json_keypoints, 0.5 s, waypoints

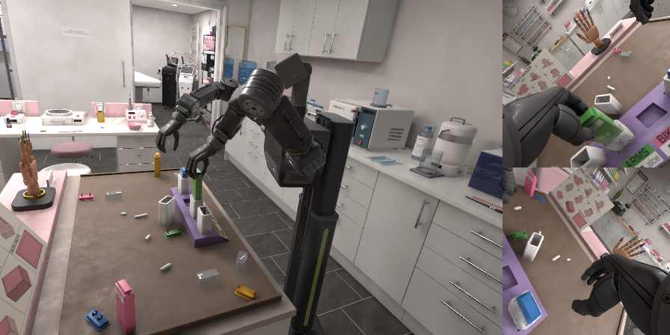R 523 -121 1067, 0 0 -100, 82 57 0, 36, tips 12 15 105, 18 63 106, 4 63 106, -11 64 103, -23 65 92. L 414 84 1045, 1 0 -100, -98 -21 -1, 18, tips 12 -24 104, 17 -54 105, 4 -55 105, -11 -54 102, -23 -51 92. Base. Camera 444 1053 1452, -21 -91 -35, -98 18 10
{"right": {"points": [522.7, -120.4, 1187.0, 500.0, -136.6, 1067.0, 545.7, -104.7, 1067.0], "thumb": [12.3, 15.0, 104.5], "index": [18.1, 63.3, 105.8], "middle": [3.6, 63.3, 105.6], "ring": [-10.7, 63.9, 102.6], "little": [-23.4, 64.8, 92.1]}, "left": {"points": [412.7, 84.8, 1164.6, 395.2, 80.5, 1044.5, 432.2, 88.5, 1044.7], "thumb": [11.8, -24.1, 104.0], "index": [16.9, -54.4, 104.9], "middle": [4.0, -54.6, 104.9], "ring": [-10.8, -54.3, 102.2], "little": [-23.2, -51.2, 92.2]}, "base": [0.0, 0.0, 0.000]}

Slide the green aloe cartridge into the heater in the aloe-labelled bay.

{"right": {"points": [522.3, -112.3, 1186.8, 501.3, -130.8, 1066.8, 544.4, -95.2, 1066.9], "thumb": [12.4, 14.9, 104.5], "index": [18.1, 63.8, 105.8], "middle": [3.7, 63.3, 105.6], "ring": [-10.6, 64.0, 102.5], "little": [-23.4, 65.0, 92.1]}, "left": {"points": [412.1, 84.2, 1143.3, 401.8, 81.5, 1023.2, 424.4, 86.4, 1023.4], "thumb": [13.8, -44.1, 97.0], "index": [17.9, -42.4, 100.9], "middle": [4.0, -48.6, 101.9], "ring": [-9.9, -50.0, 101.2], "little": [-23.1, -51.2, 92.2]}, "base": [0.0, -0.2, 0.000]}
